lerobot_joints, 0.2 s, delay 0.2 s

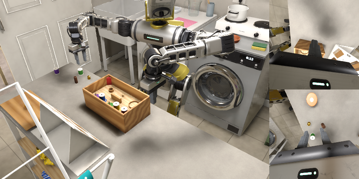R joints 98 95 -84 126 97 -101 -47, 295 -392 154, 0 0 -100, 98 -21 0, 39. L joints 121 39 -114 92 114 -86 -55, 473 197 202, 0 0 -100, 98 -20 0, 0. Torso joints 390. Base. Camera 1171 576 852, -67 -45 -59, -53 85 -5
{"right_j1.pos": 97.6, "right_j2.pos": 95.3, "right_j3.pos": -84.3, "right_j4.pos": 125.7, "right_j5.pos": 97.2, "right_j6.pos": -100.9, "right_j7.pos": -47.1, "right_grip.pos": 36, "left_j1.pos": 121.1, "left_j2.pos": 39.0, "left_j3.pos": -114.3, "left_j4.pos": 91.9, "left_j5.pos": 113.5, "left_j6.pos": -85.8, "left_j7.pos": -54.7, "left_grip.pos": 0, "t1.pos": 390.3, "forward.pos": 0.0, "left.pos": 0.0, "turn_left.pos": 0.0}

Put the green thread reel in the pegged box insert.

{"right_j1.pos": 101.8, "right_j2.pos": 108.6, "right_j3.pos": -86.8, "right_j4.pos": 121.5, "right_j5.pos": 94.2, "right_j6.pos": -104.2, "right_j7.pos": -64.8, "right_grip.pos": 36, "left_j1.pos": 121.2, "left_j2.pos": 38.9, "left_j3.pos": -114.3, "left_j4.pos": 91.8, "left_j5.pos": 113.6, "left_j6.pos": -85.9, "left_j7.pos": -54.7, "left_grip.pos": 0, "t1.pos": 389.5, "forward.pos": 0.0, "left.pos": 0.0, "turn_left.pos": 0.0}
